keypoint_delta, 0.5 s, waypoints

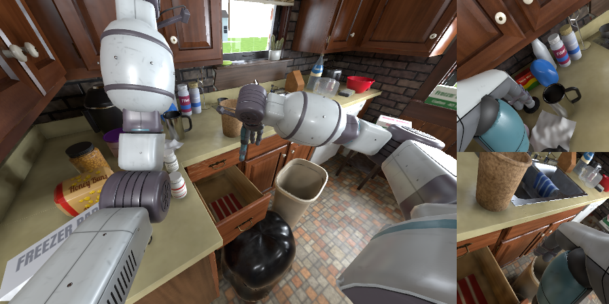R 86 394 523, -6 100 -5, 47 7 88, 119, tips 21 -14 152, 30 130 154, 6 130 154. L -235 157 581, 0 100 0, 52 0 -86, 119, tips 21 13 152, 30 -130 154, 6 -130 154. Camera 1429, 0 62 78, 100 0 0

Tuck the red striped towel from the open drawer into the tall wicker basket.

R432682551468509547553492478t500500500i500500500m500500500 L500499500
